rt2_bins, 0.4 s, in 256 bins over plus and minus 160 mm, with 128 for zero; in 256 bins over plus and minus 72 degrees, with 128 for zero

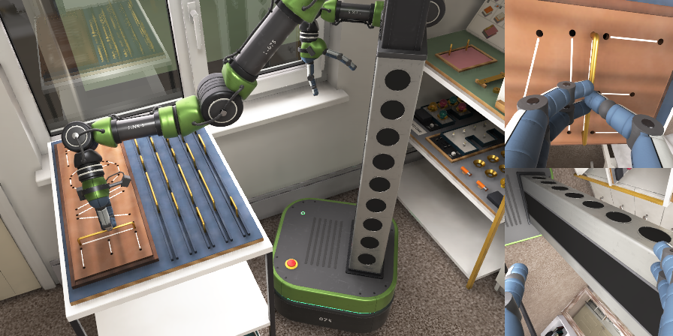R 65 -146 910, -65 27 -71, -76 -20 62, 126, tips 0 -75 146, 12 74 147, -12 74 147. L 550 545 849, -5 8 -100, -57 81 9, 0, tips 0 4 144, 12 -4 145, -12 -4 145. Base. Camera -48 1239 1754, 21 -72 -67, -97 -24 -5

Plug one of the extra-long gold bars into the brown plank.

0 128 129 128 128 128 128 0 128 128 128 128 128 128 128 128 128 128 128 143 128 128 128 236 128 140 130 128 116 129 128 116 129 128 128 128
